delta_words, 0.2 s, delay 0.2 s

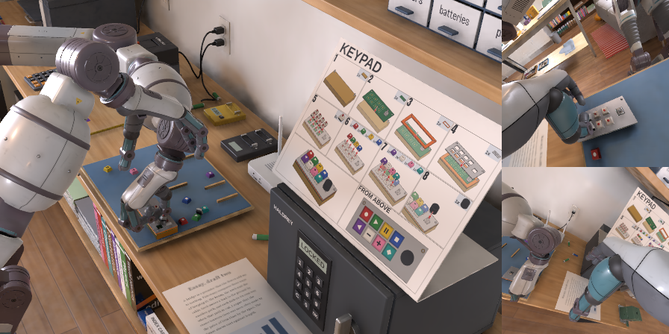R -164 677 1010, 0 100 0, 92 0 40, 119, tips 21 -14 152, 30 130 154, 6 130 155. L -227 968 1147, 10 99 8, 78 -13 61, 9, tips 24 -38 130, 26 -79 135, 8 -54 93. Camera 1018, 1 57 82, 100 -1 0

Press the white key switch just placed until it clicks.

R right 2 down 1 near 1 tipaway 0 L left 1 tipleft 1 close 5t501498503i501505500m500500500
